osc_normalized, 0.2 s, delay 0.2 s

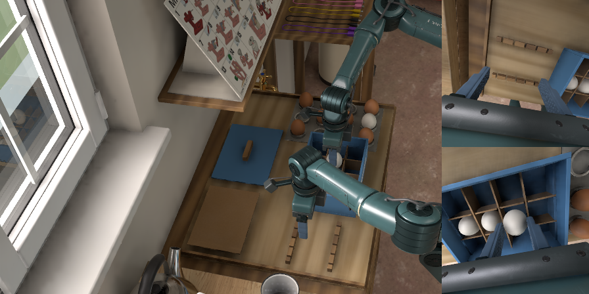R 466 -110 95, 0 0 -100, -19 -98 0, 40. L 539 144 140, 0 0 -100, -19 -98 0, 86. Base. Camera 513 1111 1428, 15 -68 -72, -99 -10 -11

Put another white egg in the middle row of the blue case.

[0.000, -0.001, -0.011, 0.000, 0.000, 0.000, 0.31, 0.000, 0.000, 0.000, 0.000, 0.000, 0.000, -0.57, 0.000, 0.000, 0.000]
